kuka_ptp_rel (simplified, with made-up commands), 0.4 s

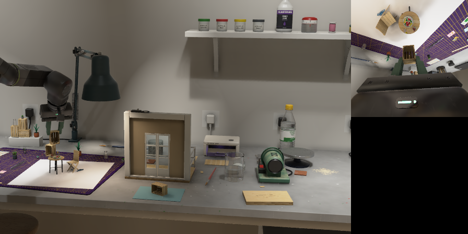R joints 6 25 73 25 61 -54, 623 -37 154, 39 33 -86, -64 77 0, 33. Torso joints 237. Base. Camera -1122 -943 624, 95 24 -21, 24 -97 1

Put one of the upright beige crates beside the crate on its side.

PTP_REL {A1 5.14, A2 -9.89, A3 13.21, A4 -2.61, A5 -7.00, A6 8.45}
GRIP(29.8)
